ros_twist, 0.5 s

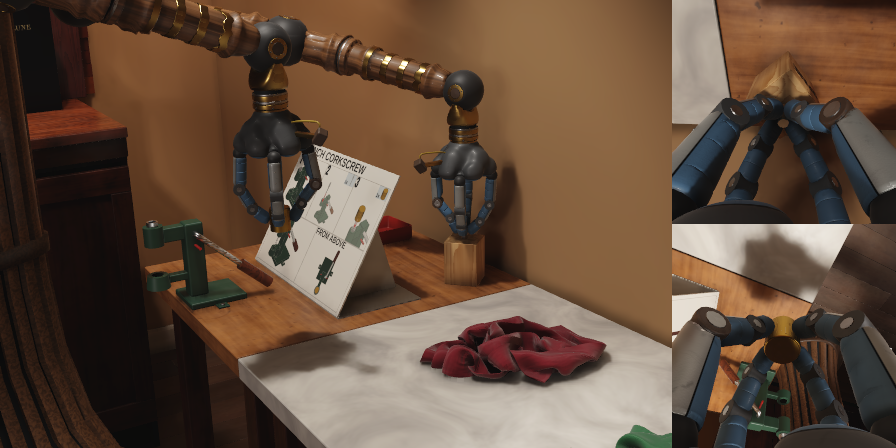R 726 69 261, 0 0 -100, -79 -61 0, 30, tips 0 -27 179, 25 0 178, 0 22 178, -24 -1 179. L 850 535 124, 0 0 -100, -95 -31 0, 9, tips 0 14 179, 14 0 180, 0 -15 180, -14 0 180. Base. Camera 1671 -1134 699, -54 79 -29, 83 55 -5

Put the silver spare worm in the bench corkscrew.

right_twist: {linear: {x: 0.000, y: 0.000, z: 0.000}, angular: {x: 0.00, y: 0.00, z: 0.00}}
right_gripper: {position: 0.015}
right_thumb: {thumb_x: 0.000, thumb_y: 0.000, thumb_z: 0.000}
right_index: {index_x: 0.000, index_y: 0.000, index_z: 0.000}
right_middle: {middle_x: 0.002, middle_y: 0.000, middle_z: 0.002}
right_ring: {ring_x: 0.000, ring_y: 0.000, ring_z: 0.000}
left_twist: {linear: {x: 0.002, y: -0.001, z: 0.140}, angular: {x: 0.00, y: 0.00, z: 0.00}}
left_gripper: {position: 0.000}
left_thumb: {thumb_x: 0.000, thumb_y: -0.011, thumb_z: -0.010}
left_index: {index_x: -0.018, index_y: 0.000, index_z: -0.016}
left_middle: {middle_x: 0.000, middle_y: 0.019, middle_z: -0.016}
left_ring: {ring_x: 0.032, ring_y: 0.001, ring_z: -0.017}
cmd_vel: {linear: {x: 0.000, y: 0.000}, angular: {z: 0.000}}
